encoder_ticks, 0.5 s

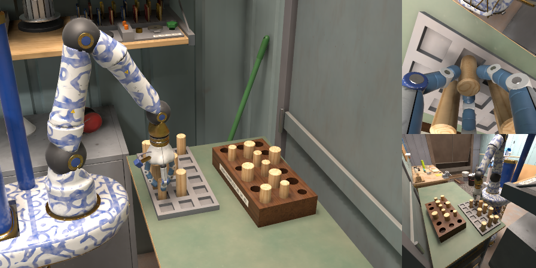R joints -21 9 -16 141 4 31 -84, 342 28 68, 0 0 -100, 8 100 0, 25, tips 0 -21 147, 17 10 148, -18 10 147. Torso joints 590. Base. Camera -35 -1300 989, 32 82 -48, 93 -36 0
1808,2147,1865,3647,2099,2403,1092,25,0,-21,147,17,10,148,-18,10,147,590,0,0,2048

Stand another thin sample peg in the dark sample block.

1798,2066,1861,3617,2054,2509,1135,8,0,-10,142,3,2,140,-5,3,140,590,0,0,2048
